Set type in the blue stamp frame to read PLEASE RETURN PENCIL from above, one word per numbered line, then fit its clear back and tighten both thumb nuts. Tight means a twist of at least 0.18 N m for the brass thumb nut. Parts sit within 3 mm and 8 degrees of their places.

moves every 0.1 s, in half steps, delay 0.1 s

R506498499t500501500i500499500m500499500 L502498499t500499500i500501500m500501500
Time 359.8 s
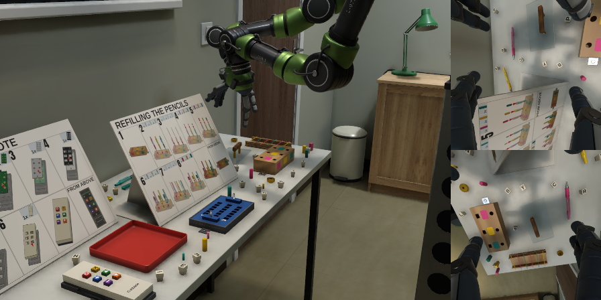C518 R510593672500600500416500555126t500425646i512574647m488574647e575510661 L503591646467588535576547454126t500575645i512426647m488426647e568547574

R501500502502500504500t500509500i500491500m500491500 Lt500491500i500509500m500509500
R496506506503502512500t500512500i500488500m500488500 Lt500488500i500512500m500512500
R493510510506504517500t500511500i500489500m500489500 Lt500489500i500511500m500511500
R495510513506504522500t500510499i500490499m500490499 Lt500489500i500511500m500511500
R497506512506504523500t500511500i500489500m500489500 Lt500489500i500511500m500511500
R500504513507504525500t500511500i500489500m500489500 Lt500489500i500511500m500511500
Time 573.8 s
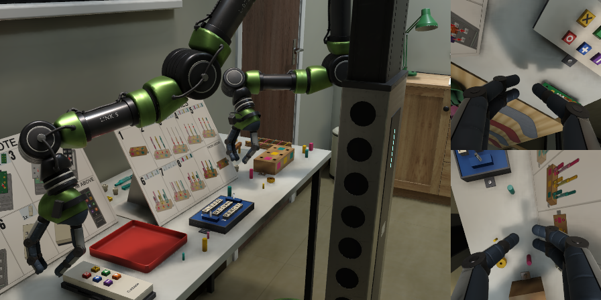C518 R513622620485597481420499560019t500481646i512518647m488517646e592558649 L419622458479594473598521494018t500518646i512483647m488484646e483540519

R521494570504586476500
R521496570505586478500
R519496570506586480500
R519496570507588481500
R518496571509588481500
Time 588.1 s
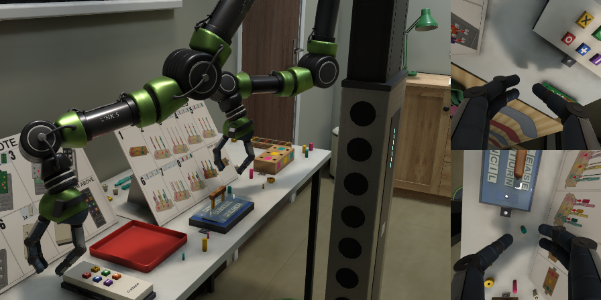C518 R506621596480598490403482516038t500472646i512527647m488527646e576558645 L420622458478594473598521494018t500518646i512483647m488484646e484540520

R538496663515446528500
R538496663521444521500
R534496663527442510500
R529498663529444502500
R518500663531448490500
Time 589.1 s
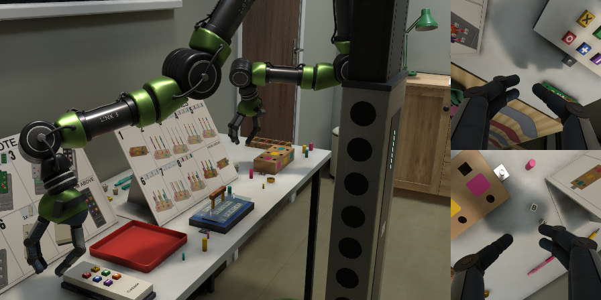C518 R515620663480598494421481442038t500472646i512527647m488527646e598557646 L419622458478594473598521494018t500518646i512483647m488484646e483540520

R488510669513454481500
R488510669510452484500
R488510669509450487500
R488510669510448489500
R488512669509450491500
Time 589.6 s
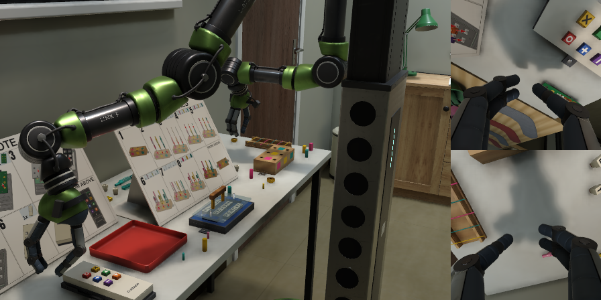C518 R512623697495600498443495418038t500472646i512527647m488527646e583558647 L419622458479594473598521494018t500518646i512483647m488484646e483540520

R489520662508450494500
R490542646507450497500
R495560617504454498500
R498562576500464500500
R501548539500476500500
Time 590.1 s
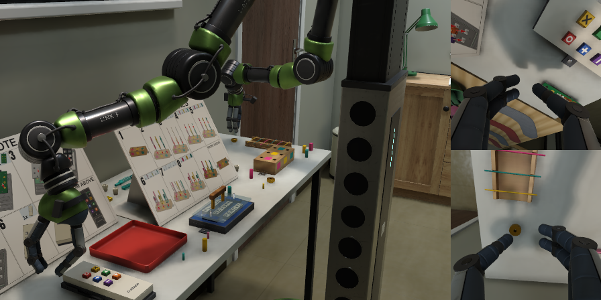C518 R510629728500600500475500403038t500472646i512527647m488527646e571558657 L419622458479594473598521494018t500518646i512483647m488484646e483540520

R500528515501486502500
R502512504
hold
hold
hold
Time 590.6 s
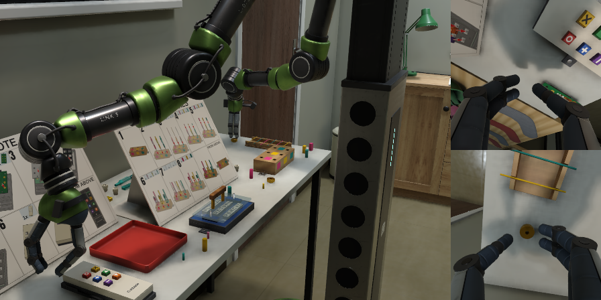C518 R510635733500600500486500401038t500472646i512527647m488527646e569557659 L420622458479594473598521494018t500518646i512483647m488484646e483540520

R501510502
R499520503
R499530503
R500532500
R502524499
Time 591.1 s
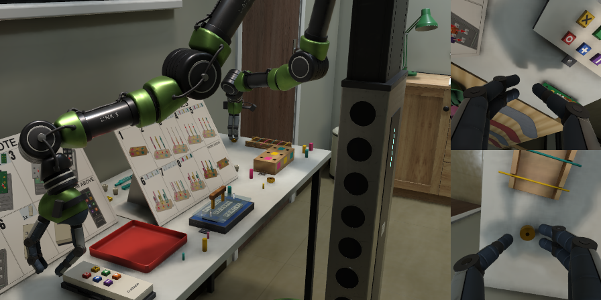C518 R510638733500600500486500401038t500472646i512527647m488527646e568557660 L419622458479594473598521494018t500518646i512483647m488484646e483540520

hold
hold
hold
R503500501t500505500i500495500m500496500
Rm500495500
Rt500505500i500494500
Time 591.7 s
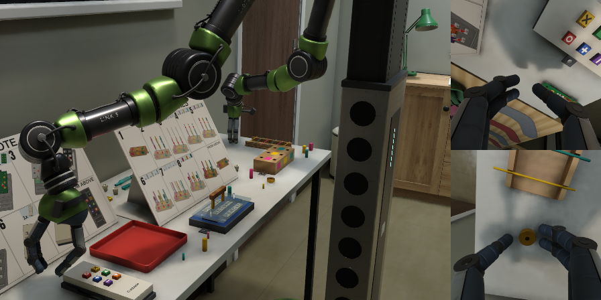C518 R509641733500600500486500401036t500473646i512526647m488526646e567557661 L420622458479594473598521494018t500518646i512483647m488484646e483540520

Rt500505500i500494500m500495500
Rt500505500i500494500m500495500
Rt500505500i500494500
Rt500505500i500494500m500495500
Rt500501500i500499500m500495500
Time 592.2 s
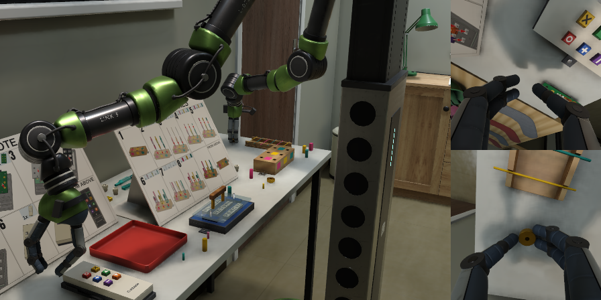C518 R509641733500600500486500401021t500481646i512518647m488519646e567557661 L419622458479594473598521494018t500518646i512483647m488484646e483540520

Rt500503499i500497499m500499500
Rt500508497i500494497m500496498
Rt500511496i500492497m500494498
Rm500494497
Ri500492498m500493498
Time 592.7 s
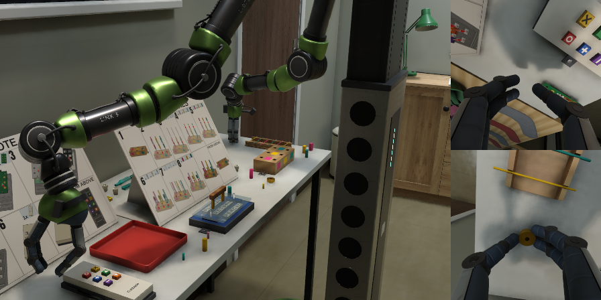C518 R509641733500600500486500401018t500482645i512516647m488518647e567557661 L419622458479594473598521494018t500518646i512483647m488484646e483540520

hold
Ri500491497
hold
R503498501
R503488501
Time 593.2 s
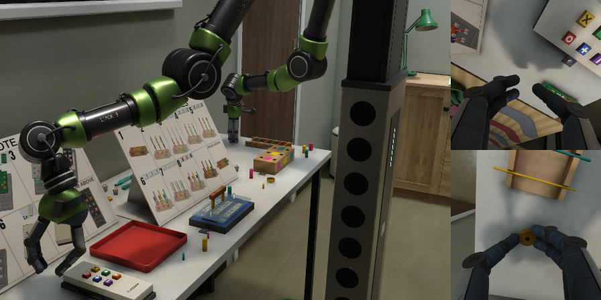C518 R509641733500600500486500401017t500483645i512516647m488517646e567557661 L419622458479594473598521494018t500518646i512483647m488484646e483540520

R503470497500496500500
R502432481500484500500
R507402457499472498500
R510404416500460500500
R515430376498454501500t500510496m500492497
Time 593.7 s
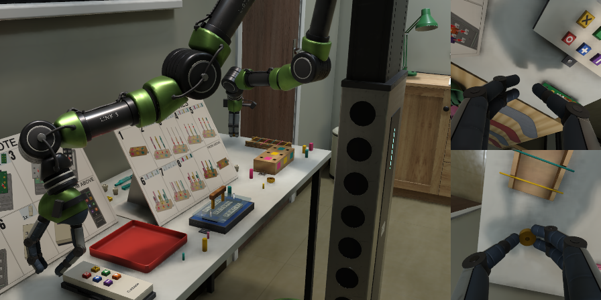C518 R510632731500600500492500400017t500483645i512516647m488517646e571558657 L419622458479594473598521494018t500518646i512483647m488484646e483540520

R520464348498452501500t500511496i500490496m500491497
R519484337498452501500t500512496i500489496m500490497
R519494332500452500500
R519496332498452501500
R519498332497452499500
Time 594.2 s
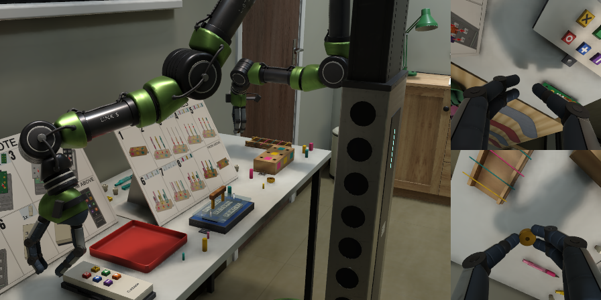C518 R512623702500600501525501403016t500483645i512516647m488517646e592558642 L420622458479594473598521494018t500518646i512483647m488484646e483540520

R521498332497452499500
R521498332498452501500
R519498332498452501500
R517498331496452502500
R510500332496452500500
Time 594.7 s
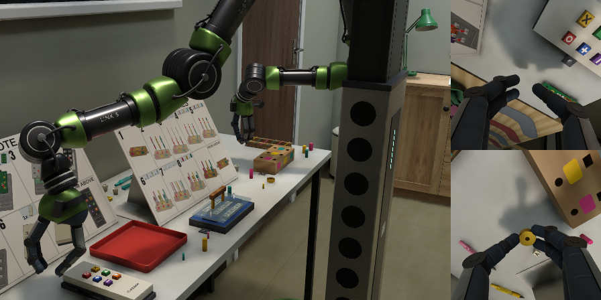C518 R515622667500600502556501417016t500483645i512516647m488517646e611554646 L420622458479594473598521494018t500518646i512483647m488484646e483540520

R503502331496452500500
R497502332497452499500
R490504331497452499500
R485502329497452499500
R483504329497452499500
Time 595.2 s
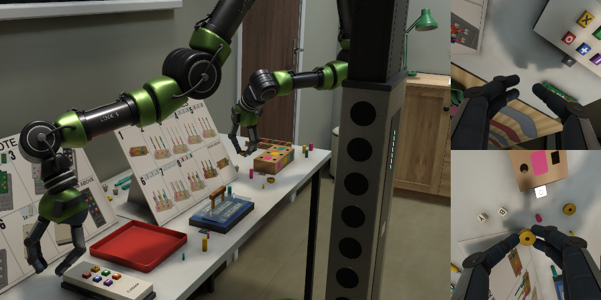C518 R515622633500600501581501441016t500483645i512516647m488517646e605554661 L419622458479594473598521494018t500518646i512483647m488484646e483540520

R483504329497452499500
R481504330497450499500
R481504330497452499500
R482510337497454499500
R483516349497458499500
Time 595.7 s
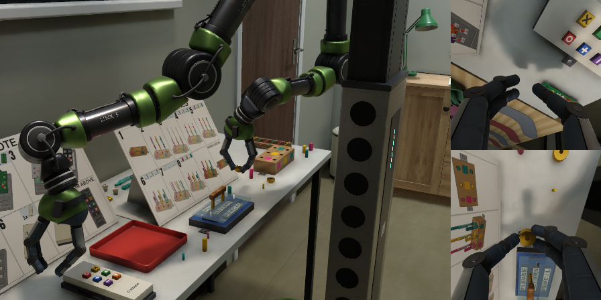C518 R510623598500600501596500472016t500483645i512516647m488517646e587558654 L419622458479594473598521494018t500518646i512483647m488484646e483540520

R488524389497466499500
R491528429498478501500
R498524468
R500512487496496502500
Rt500510497i500490497m500492497
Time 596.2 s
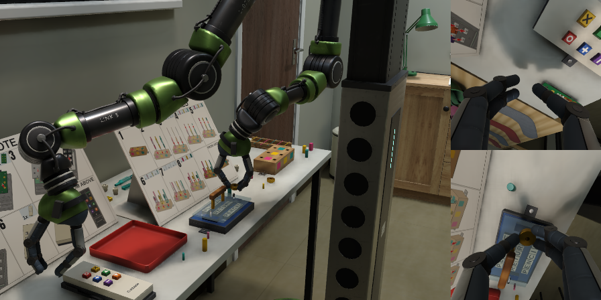C518 R507628576500600501600500493016t500483645i512516647m488517646e577558643 L419622458479594473598521494018t500518646i512483647m488484646e484540520

R502500499t500508497i500492497m500493497
hold
Rm500494498
hold
R501502502
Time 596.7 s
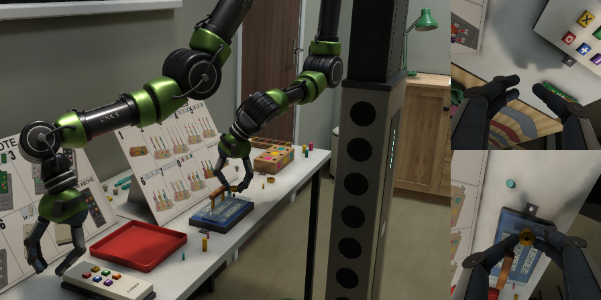C518 R507629576500600500600500494017t500482645i512516647m488517646e577558643 L419622458479594473598521494018t500518646i512483647m488484646e483540520

R501506502
R500508500
R500508500
R500508500
R501510502
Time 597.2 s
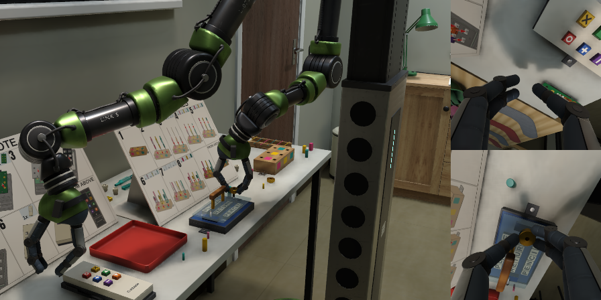C518 R507630576500600500600500494017t500483645i512516647m488517646e577558642 L419622458479594473598521494018t500518646i512483647m488484646e484540520

R503510501
R503508501
hold
hold
hold
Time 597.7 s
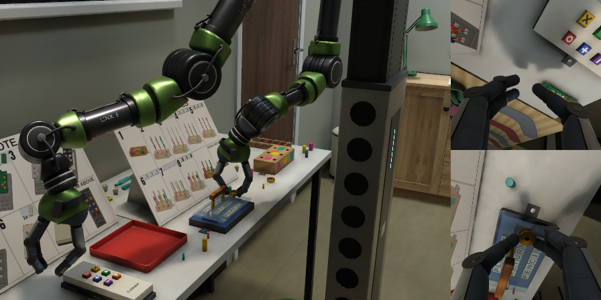C518 R507632576500600500600500494017t500483645i512516647m488517646e576558642 L419622458479594473598521494018t500518646i512483647m488484646e484540520

R503498501500526500500
R503498503500550500500
R503500503502572499500
R503500503502580499500
R503500501502582499500
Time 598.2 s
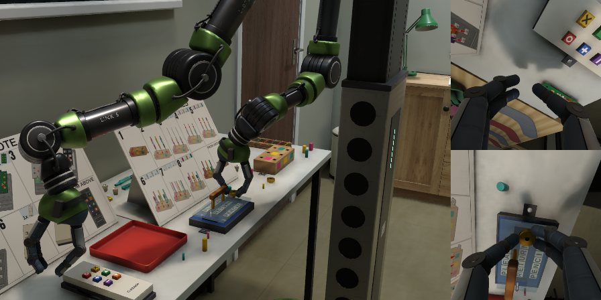C518 R507632576500600499596500472017t500482645i512516646m488517646e575558639 L419622458479594473598521494018t500518646i512483647m488484646e484540520

R503500503500576500500t500510497m500493498
R503500503501554502500
R503498501t500511496i500491497m500492497
hold
hold
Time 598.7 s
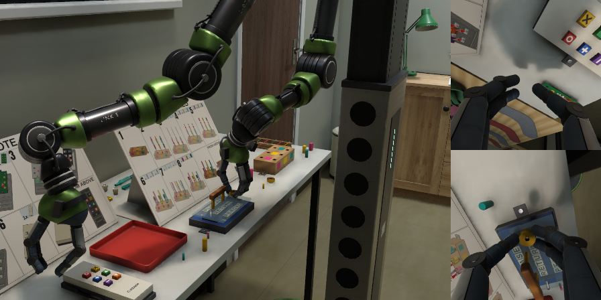C518 R507632576500600500573500432017t500483645i512516646m488517646e570557633 L419622458479594473598521494018t500518646i512483647m488484646e484540520

hold
R503500501t500508497i500493498m500494498
Rt500503499i500498499m500498499
Rt500499500i500501500m500501500
Rt500498500i500502500m500502500
Rt500497500i500503500m500503500
R503500501500502500500t500497500i500504500m500503500
Rt500497500m500503500
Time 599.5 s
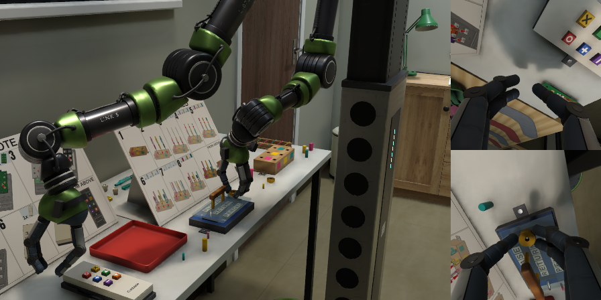C518 R507632576500600500573500431022t500480645i512518647m488520646e570556632 L419622458479594473598521494018t500518646i512483647m488484646e484540520

Ri500503500m500501500
R503498501499500498500
R503494501495500494500
R506490499490500489500
R516490497491500491500
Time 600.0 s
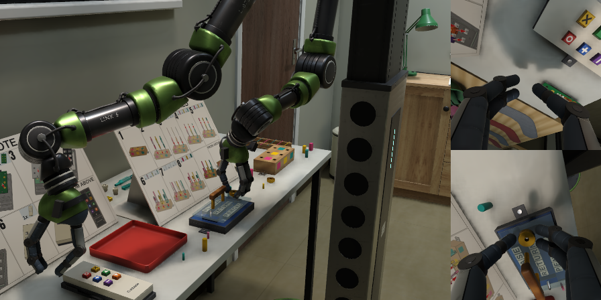C518 R507632576502600499572498431027t500477646i512522647m488522646e570556632 L419622458479594473598521494018t500518646i512483647m488484646e484540520

R528494494
R542498496
R552498498
R550500494t500504499
R542498487t500506499
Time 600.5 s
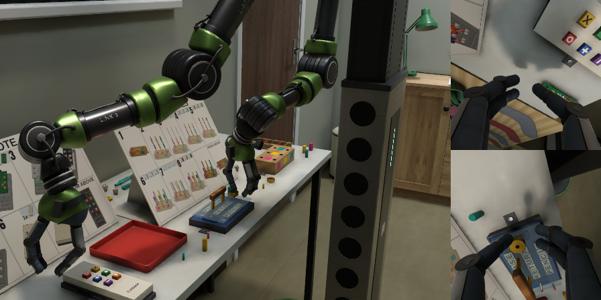C518 R514631576505600496572493431032t500473646i512522647m488522646e572557635 L419622458479594473598521494018t500518646i512483647m488484646e484540520

R523500478t500505499
R503500472t500502500
R482500471t500499500
R465498472t500499500
R453498480t500498500
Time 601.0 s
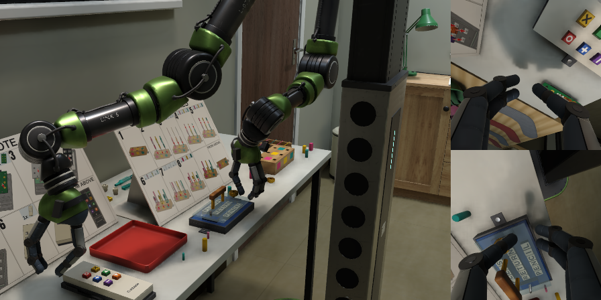C518 R516631571505600496572493431024t500480645i512522647m488522646e572557633 L420622458478594473598521494018t500518646i512483647m488484646e483540520

R446498488t500494501
R451500503t500491502
R459500517t500488504
R478500528t500489503
R500500533
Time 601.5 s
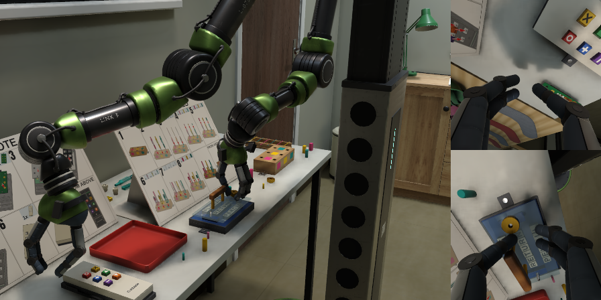C518 R507631569505600496572493431028t500477645i512522647m488522646e567555628 L419622458479594473598521494018t500518646i512483647m488484646e484540520

R523500531t500501500
R539500528
R549500519t500504499
R554500512t500505499
R553500500t500508498
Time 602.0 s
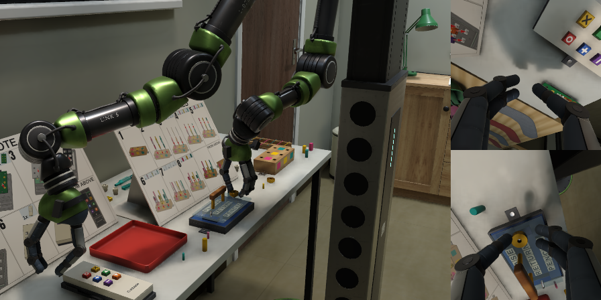C518 R511631575505600496572494431034t500471647i512522647m488522646e571557634 L419622458479594473598521494018t500518646i512483647m488484646e484540520

R542498487t500509498
R523498478t500507498
R504500471t500501500
R482500471t500498500
R466500474t500497501
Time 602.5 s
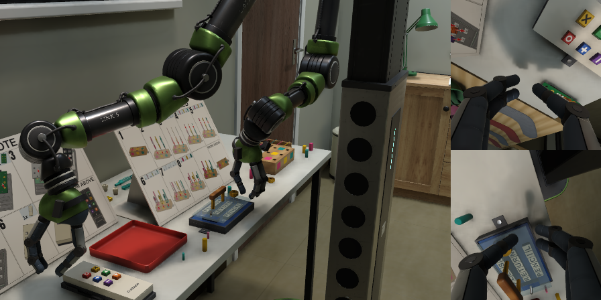C518 R517631572505600496572493431025t500479645i512522647m488522646e573557634 L420622458478594473598521494018t500518646i512483647m488484646e484540520

R453498480
R446498488
R450500501t500491503
R459500517t500488503
R480502529t500488503
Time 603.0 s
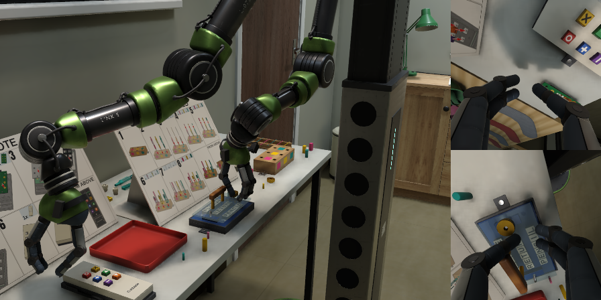C518 R508631568505600496572493431023t500482644i512522647m488522646e567555628 L420622458478594473598521494018t500518646i512483647m488484646e484540520

R500500533
R523498531t500501500
R539498528
R549500519t500504499
R554502512t500505499
